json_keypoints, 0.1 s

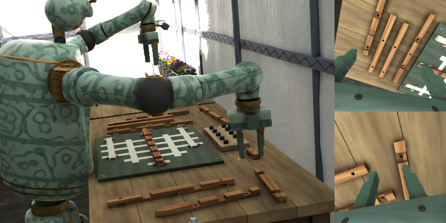R 531 -437 69, 0 0 -100, 97 -22 0, 42. L 517 385 251, 0 0 -100, 1 -100 0, 110. Base. Camera -75 -1636 515, 29 93 -23, 94 -32 -10
{"right": {"points": [530.9, -437.8, 189.4, 500.9, -430.3, 69.4, 561.3, -444.2, 69.4]}, "left": {"points": [516.9, 384.1, 371.5, 517.7, 319.5, 251.2, 517.0, 449.5, 251.7]}, "base": [0.0, 0.0, 0.000]}

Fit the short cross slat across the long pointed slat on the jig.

{"right": {"points": [543.5, -473.4, 177.8, 514.0, -466.4, 57.6, 574.4, -480.4, 58.0]}, "left": {"points": [517.0, 384.0, 371.4, 517.8, 319.5, 251.1, 517.0, 449.5, 251.7]}}
